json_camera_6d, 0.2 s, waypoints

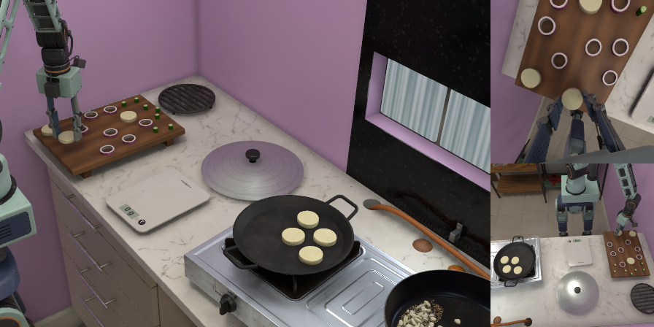R -473 -86 1849, -2 82 57, 97 15 -19, 47. Base. Camera 1101, 2 -82 -57
{"arm": {"position": [-0.473, -0.086, 1.849], "rotation": [0.242, -0.552, 0.798, 0.970, 0.155, -0.187], "gripper": 0.047}, "base": [0.000, 0.000, 0.000]}

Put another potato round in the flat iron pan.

{"arm": {"position": [-0.470, -0.104, 1.834], "rotation": [0.284, -0.545, 0.789, 0.959, 0.179, -0.221], "gripper": 0.047}, "base": [0.000, 0.000, 0.000]}
